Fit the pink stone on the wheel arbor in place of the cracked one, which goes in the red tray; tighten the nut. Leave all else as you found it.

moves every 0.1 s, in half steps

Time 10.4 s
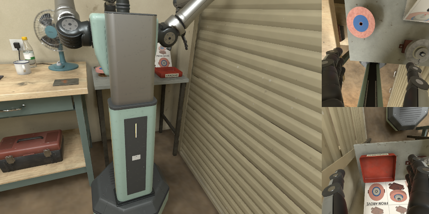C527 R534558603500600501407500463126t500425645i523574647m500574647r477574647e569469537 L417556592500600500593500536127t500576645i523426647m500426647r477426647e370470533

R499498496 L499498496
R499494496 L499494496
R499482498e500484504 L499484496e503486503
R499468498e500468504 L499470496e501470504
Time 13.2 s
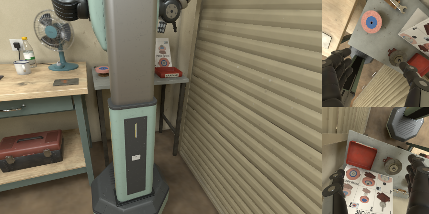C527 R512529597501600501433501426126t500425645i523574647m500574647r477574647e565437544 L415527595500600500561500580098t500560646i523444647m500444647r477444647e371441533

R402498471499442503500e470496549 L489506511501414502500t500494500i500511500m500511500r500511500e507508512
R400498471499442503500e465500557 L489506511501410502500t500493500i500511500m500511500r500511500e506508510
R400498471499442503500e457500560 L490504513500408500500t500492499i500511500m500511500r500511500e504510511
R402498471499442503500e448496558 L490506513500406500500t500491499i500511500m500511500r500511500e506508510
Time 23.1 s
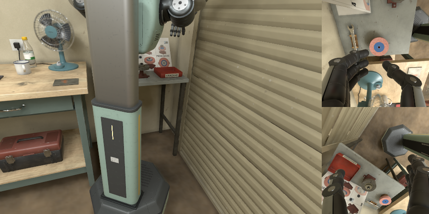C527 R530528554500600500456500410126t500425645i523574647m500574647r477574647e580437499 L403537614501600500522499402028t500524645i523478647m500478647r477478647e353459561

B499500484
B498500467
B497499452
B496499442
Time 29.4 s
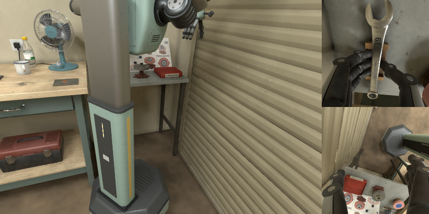C527 R550528528500600500432500427126t500425645i523574647m500574647r477574647e581437461 L389613647498600505534505406015t500518645i523485646m500485646r477485646e365501586

Lt500492497r500505498
Lt500491496i500506498m500505498
Lt500490496m500506498r500506498
hold
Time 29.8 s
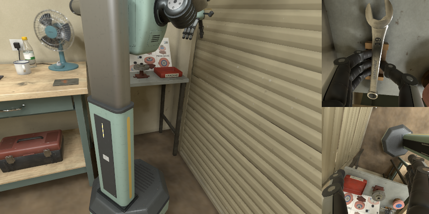C527 R550528528500600500432500427126t500425645i523574647m500574647r477574647e581437461 L389613647498600505534505406014t500517644i523485647m500486646r477486646e365501586

L501490497t500489496i500507498m500507498
L501470497t500488496r500507498
L505454491500504500500t500487495i500508497
L521452472500518500500t500488495i500507497
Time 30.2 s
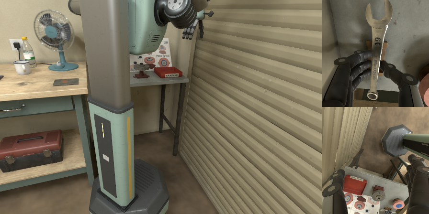C527 R550528528500600500432500427126t500425645i523574647m500574647r477574647e581437461 L389608647498600505533505406013t500516644i523486647m500486647r477486647e363500584

L537456453498532501500t500489496
L552460442496546501500t500490496
L562462439496558501500i500506498r500506498
L565464442496564501500m500506498
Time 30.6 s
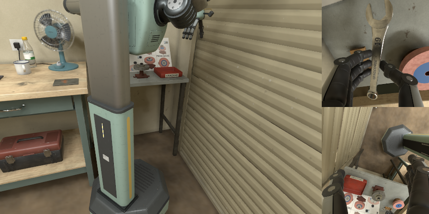C527 R550528528500600500432500427126t500425645i523574647m500574647r477574647e581437461 L399600636498600504500504400013t500516644i523486647m500486647r477486647e358499579

L564466444496566501500
L563468449496566501500
L561472454496566501500
L558474457496566501500t500491497
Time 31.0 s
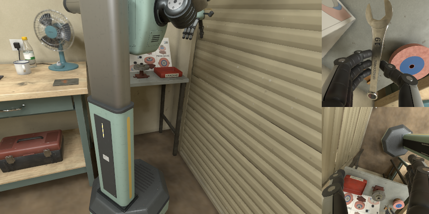C527 R550528528500600500432500427126t500425645i523574647m500574647r477574647e581437461 L413594625498600504451502413013t500516644i523486647m500486647r477486647e359498580

L559476459496566501500
L558478462496566501500
L556478462496566501500
L556480462496566500500e534484525
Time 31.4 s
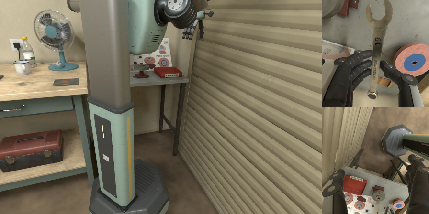C527 R550528528500600500432500427126t500425645i523574647m500574647r477574647e581437461 L425589616498600502415500447013t500516645i523486647m500486647r477486647e364497585

L557480464496566500500
L557480466496568501500
L556482467496566501500
L556484469496564500500
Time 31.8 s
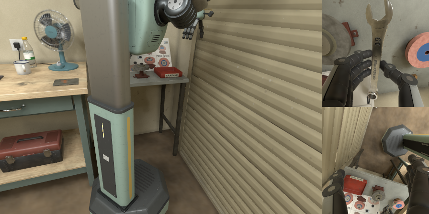C527 R550528528500600500432500427126t500425645i523574647m500574647r477574647e581437461 L438585609498600501400498496013t500516645i523486647m500486647r477486647e372493591

L556484469496564500500e546478529
L556484469496566500500e557466529
L559484470497566499500e561466527
L562484471497566499500e558474526
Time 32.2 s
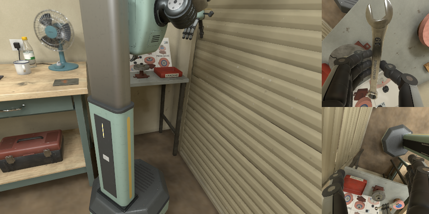C527 R550528528500600500432500427126t500425645i523574647m500574647r477574647e581437461 L448583604498600499408498539013t500516645i523486647m500486647r477486647e383487597

L562486471495566498500e564484524
L562488471495566498500e565484521
L564488472497566497500e570484519
L569488472497568497500e574482518
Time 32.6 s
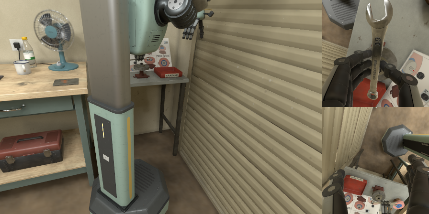C527 R550528528500600500432500427126t500425645i523574647m500574647r477574647e581437461 L464581597498600498444501583013t500516645i523486647m500486647r477486647e397483602

L571492473497566497500
L575494476497566497500
L579496477497566497500
L581502482497562497500
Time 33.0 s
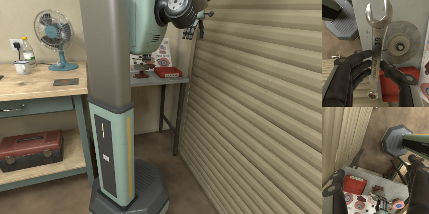C527 R550528528500600500432500427126t500425645i523574647m500574647r477574647e581437461 L480580592498600496491504600013t500516645i523486647m500486647r477486647e414481605

L580508489499558496500
L572518501499550498500e581500498
L557524514499542498500e569506496
L538528524499534498500e544512497
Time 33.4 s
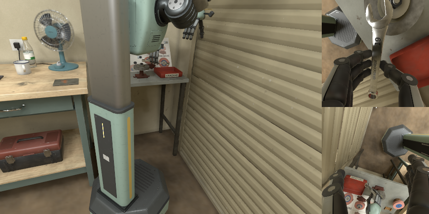C527 R550528528500600500432500427126t500425645i523574647m500574647r477574647e581436461 L496584592497600495530505595013t500517645i523486647m500486647r477486647e431481604

L516530524499524498500t500492497r500505498e522514500
L498528516499512498500
L490520508
L492510501
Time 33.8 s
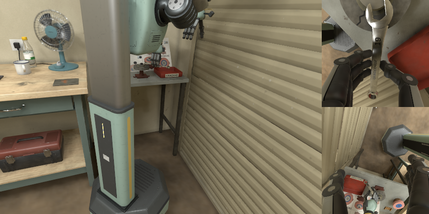C527 R550528528500600500432500427126t500425645i523574647m500574647r477574647e581437461 L498590596498600495540506591014t500517645i523486647m500486647r477486647e434484605

Lt500491497
hold
hold
hold
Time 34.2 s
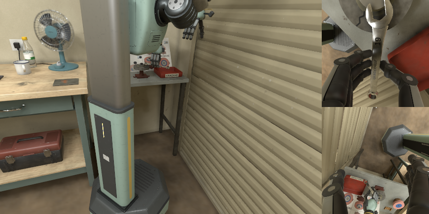C527 R550528528500600500432500427126t500425645i523574647m500574647r477574647e581437461 L498591596498600495540506591014t500517645i523486647m500486647r477486646e433485605

hold
L496498500
hold
L496498500500502500500
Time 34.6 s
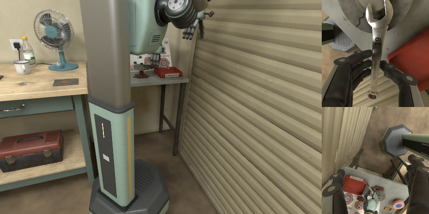C527 R550528528500600500432500427126t500425645i523574647m500574647r477574647e581437461 L497591596498600495540506591014t500517645i523486647m500486647r477486646e433485605

hold
hold
hold
L497498497500498500500
L492498497
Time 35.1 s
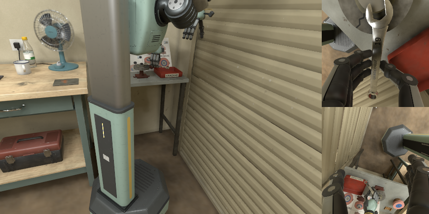C527 R550528528500600500432500427126t500425645i523574647m500574647r477574647e581437461 L497591596498600495540506591014t500517645i523486647m500486647r477486646e433485605

L488498498502498499500
L488498498502498499500
L488498498
L489498500500498500500
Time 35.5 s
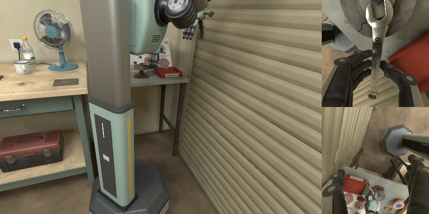C527 R550528528500600500432500427126t500425645i523574647m500574647r477574647e581437461 L495591596498600495539505592014t500517645i523486647m500486647r477486646e431485605

L489498500
L488498498
L487498499
L483498500501500502500
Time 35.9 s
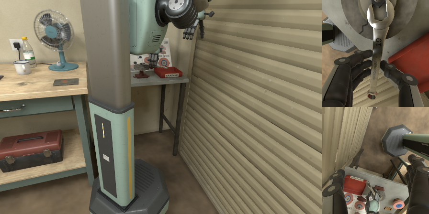C527 R551528527500600500432500427126t500425645i523574647m500574647r477574647e581437461 L494591596499600495539505592014t500517645i523486647m500486647r477486646e429485605

L497498499500500500500
L504498499500500500500
Li500504498m500504498r500503499
Lt500497499i500504499m500504499r500504499
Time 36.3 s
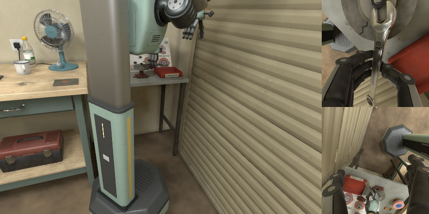C527 R550528528500600500432500427126t500425645i523574647m500574647r477574647e581437461 L494591596498600495538505592002t500510642i523490645m500491645r477490645e429485605

Lt500498500
hold
Lt500500501i500501500m500501500r500500501
L503496497t500501501r500499501
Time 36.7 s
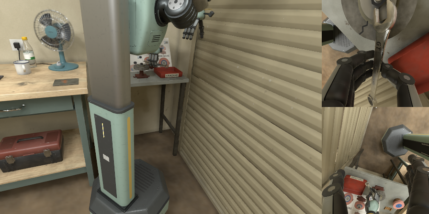C527 R550528528500600500432500427126t500425645i523574647m500574647r477574647e581437461 L494591596498600495539505592000t500510643i523492645m500492645r477491645e429485605

L507494497t500502501i500499501m500499500
L510492498
L509492496i500499501m500499501
L506494498t500501501
